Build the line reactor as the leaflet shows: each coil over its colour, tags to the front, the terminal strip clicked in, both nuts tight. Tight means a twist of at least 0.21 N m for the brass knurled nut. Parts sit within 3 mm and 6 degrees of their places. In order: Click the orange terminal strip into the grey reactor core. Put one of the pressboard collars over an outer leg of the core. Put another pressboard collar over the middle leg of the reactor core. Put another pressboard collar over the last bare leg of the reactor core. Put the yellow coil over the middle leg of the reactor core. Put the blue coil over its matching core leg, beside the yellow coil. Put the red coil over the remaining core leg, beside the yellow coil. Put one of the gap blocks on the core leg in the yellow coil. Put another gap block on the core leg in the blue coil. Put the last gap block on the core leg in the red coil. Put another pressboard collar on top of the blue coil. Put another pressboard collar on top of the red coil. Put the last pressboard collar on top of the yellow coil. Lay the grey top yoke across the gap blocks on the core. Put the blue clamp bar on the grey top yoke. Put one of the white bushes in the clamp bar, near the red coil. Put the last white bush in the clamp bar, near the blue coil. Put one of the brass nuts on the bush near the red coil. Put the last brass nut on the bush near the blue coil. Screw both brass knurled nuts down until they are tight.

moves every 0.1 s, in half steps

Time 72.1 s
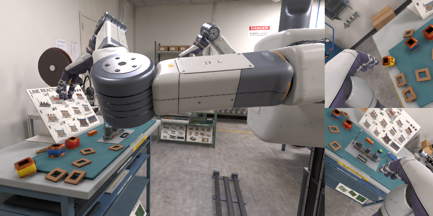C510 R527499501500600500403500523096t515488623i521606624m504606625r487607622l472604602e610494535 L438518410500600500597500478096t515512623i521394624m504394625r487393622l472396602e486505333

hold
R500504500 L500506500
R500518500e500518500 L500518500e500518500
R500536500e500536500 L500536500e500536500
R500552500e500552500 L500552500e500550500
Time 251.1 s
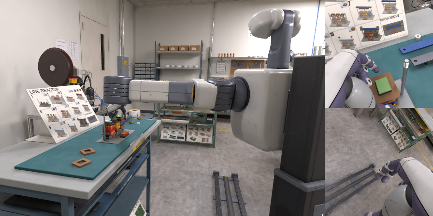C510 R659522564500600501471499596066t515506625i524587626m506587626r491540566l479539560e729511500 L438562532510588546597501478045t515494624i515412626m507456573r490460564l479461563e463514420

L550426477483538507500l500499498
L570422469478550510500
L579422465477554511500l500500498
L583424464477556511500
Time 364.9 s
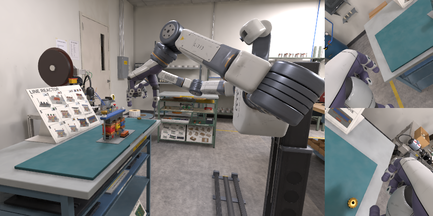C510 R458549614500600500402500521031t516515607i516578608m506543574r490540566l479539559e560523602 L484523410500600500598500479045t515494624i515412626m507456574r490460566l479461560e558507346

R505602507
R503600505
R503590505
R503574505
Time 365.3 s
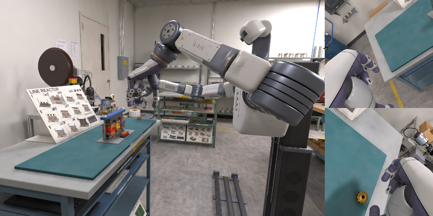C510 R459567615500600500402500522031t516515607i516578608m506543574r490540566l479539559e563532603 L484523410500600500598500479045t515494624i515412626m507456574r490460566l479461560e558507346

R503556503e509518502
R502530501
R500512500
hold
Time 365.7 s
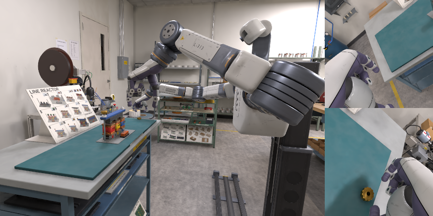C510 R459573616500600500402500522031t516515607i516578608m506543574r490540566l479539559e565535603 L484523410500600500598500479045t515494624i515412626m507456574r490460566l479461560e558507346

hold
hold
R493520502
R489538504498502499500
R490556502
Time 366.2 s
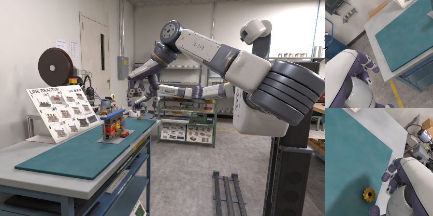C510 R458576616500600500402500522031t516515607i516578608m506543574r490540566l479539559e563536602 L484523410500600500598500479045t515494624i515412626m507456574r490460566l479461560e558507346

R495556503
R499548502
R502534501
R500516500
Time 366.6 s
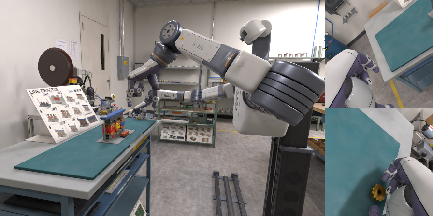C510 R458585616500600499403501523031t516515607i516578608m506543574r490540566l479539559e563540600 L484523410500600500598500479045t515494624i515412626m507456574r490460566l479461560e558507346

hold
hold
hold
Rt501512499i501488500
hold
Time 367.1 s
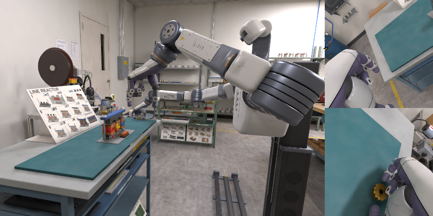C510 R458586616500600500403500523026t516518607i516575608m506543574r490540566l479539559e563540600 L484523410500600500598500479045t515494624i515412626m507456574r490460566l479461560e558507346

Rt501510499i501489500
Rt501506500
Rt499495500i500499499m500500499
Rt500497499i501497498m500500497r500500498l500500498
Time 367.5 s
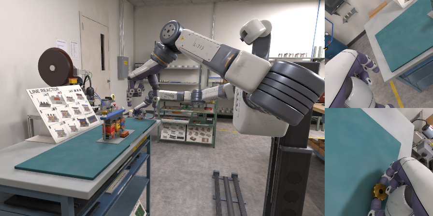C510 R458586616500600500403500523015t517525607i517567608m506543574r490540566l479539559e563540600 L484523410500600500598500479045t515494624i515412626m507456574r490460566l479461560e558507346

Rr500500497l501500497
Rt501503499i501495499m500500497
R500490497t500504499i500495499m500500497r500500497l501501497
R499470492t500504499m500500497r500500497
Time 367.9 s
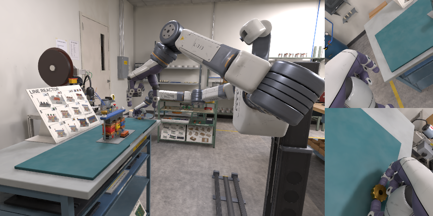C510 R458586616500600499403500523014t517525606i518564607m506543570r491540562l479539556e563540600 L484523410500600500598500479045t515494624i515412626m507456574r490460566l479461560e558507346

R493450475t500504499i501494498m500500497l500500498
R487438448m500500497r499500497l500500498
R480436423m500500497l500500498
R477436408m500500497r500501498l500501498e475476489
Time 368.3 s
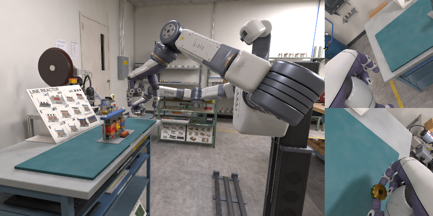C510 R456575608500600499403500523013t518526607i518565608m506543566r490540559l479540553e561537600 L484523410500600500598500479045t515494624i515412626m507456574r490460566l479461560e558507346

R475438404
R475440404t499502498m500501498r500501499l500501499
R475442404
R477440402m500501499r499501499l500501499
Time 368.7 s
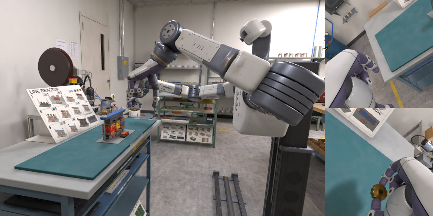C510 R451564589500600500403500523013t518526607i518565608m506544563r490541557l479541552e555533596 L484523410500600500598500479045t515494624i515412626m507456574r490460566l479461560e558507346

R477442402
R475440401
R474442402r500502499e455466455
R475442401e451462449
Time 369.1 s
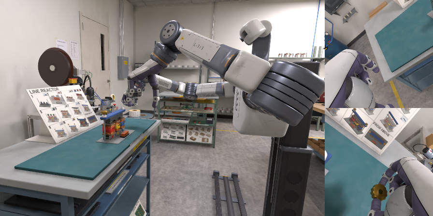C510 R447552571500600500403500523014t517526607i518565608m506545563r490542556l478542551e547528588 L484523410500600500598500479045t515494624i515412626m507456574r490460566l479461560e558507346

R475446401e453462445
R475456401500498500500
R479480415
R485510439
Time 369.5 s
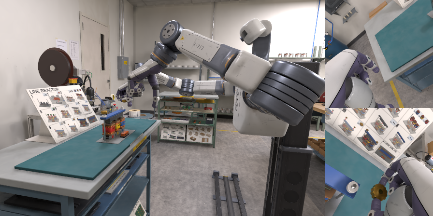C510 R442544552500600500402500522014t517526607i518565608m506545563r490543556l478542551e539522578 L484523410500600500598500479045t515494624i515412626m507456574r490460566l479461560e558507346

R492524469
R497518492
hold
hold
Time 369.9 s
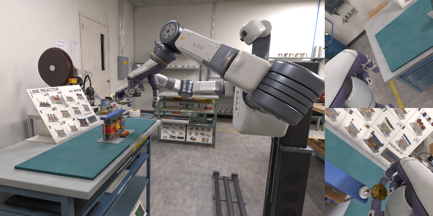C510 R441547548500600500402500522014t517526607i518565608m506545563r490543556l478542551e538524575 L484523410500600500598500479045t515494624i515412626m507456574r490460566l479461560e558507346

hold
hold
R500500500
hold
hold
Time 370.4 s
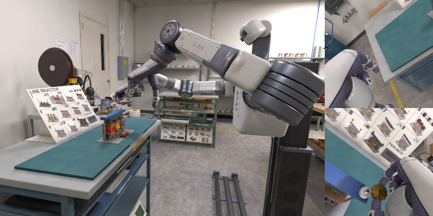C510 R441547548500600500402500522014t517526607i518565608m506545563r490543556l478542551e538524575 L484523410500600500598500479045t515494624i515412626m507456574r490460566l479461560e558507346

R500500497
R500500494
R498502493499500502500
R499502492t498502499i501493497
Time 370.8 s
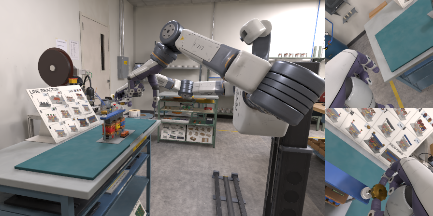C510 R441548547500600499402500522014t517526607i518565608m506545563r490543556l478542551e538524575 L484523410500600500598500479045t515494624i515412626m507456574r490460566l479461560e558507346

R499500492497500503500
R499500492
R498500493499500504500
R498502490
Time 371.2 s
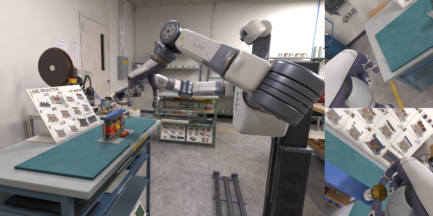C510 R441548545498600498402498522014t516526607i517565608m506545563r490543556l478542551e538525575 L484523410500600500598500479045t515494624i515412626m507456574r490460566l479461560e558507346

hold
R500500494
R500502497
R498504499
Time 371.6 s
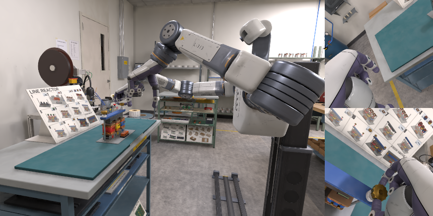C510 R441548544497600498402498522014t516526607i517565608m506545563r490543556l478542551e538525575 L484523410500600500598500479045t515494624i515412626m507456574r490460566l479461560e558507346

R500508500
R500510500
R500510500
R500510500
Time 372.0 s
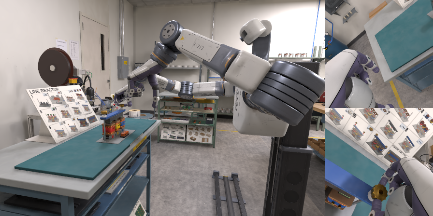C510 R441550544497600498402498522014t516526607i517565608m506545563r490543556l478542551e538526575 L484523410500600500598500479045t515494624i515412626m507456574r490460566l479461560e558507346

R500508500
hold
hold
Rt500501500i501494498 L487496521500494500500
Ri500498499 L472492544500488500500
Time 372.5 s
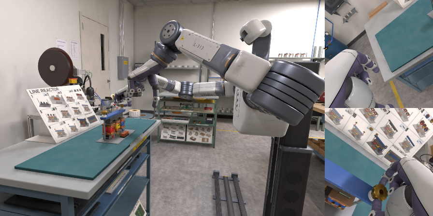C510 R441550544497600498402498522014t516526607i517565608m506545563r490543556l478542551e538526575 L484522410500600500598500480045t515494624i515412626m507456574r490460566l479461560e557506347

Rt500499500i500501500 L454496571500480500500
R502502501t500496501i500503500 L443504586500476500500
R499486502500494500500t499494500i499504500 L438512595500474500500
R499468502500486500500t498488502i498513499m500499505r500498503l500498504 L435516598500472500500e413448581
